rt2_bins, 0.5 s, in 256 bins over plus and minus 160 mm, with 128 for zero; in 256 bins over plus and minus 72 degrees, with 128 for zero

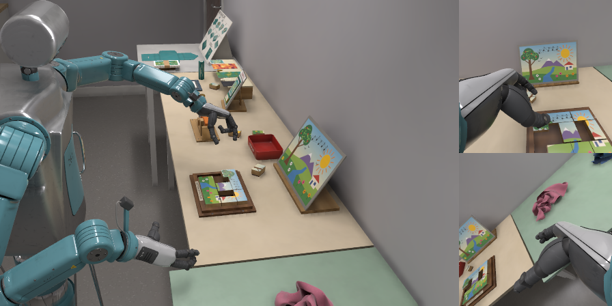R 385 -275 156, 44 82 -36, 71 -56 -41, 96, tips 15 -12 123, 21 106 124, 4 106 125. L 609 220 168, 16 -57 -81, -96 -26 0, 35, tips 15 -12 124, 15 -81 125, 6 -43 74. Base. Camera 319 -1123 842, 20 86 -47, 98 -21 3

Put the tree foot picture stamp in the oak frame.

0 128 128 128 128 128 128 0 128 128 128 128 128 128 128 128 128 112 154 157 130 129 86 164 128 128 128 128 128 128 128 128 128 128 128 128
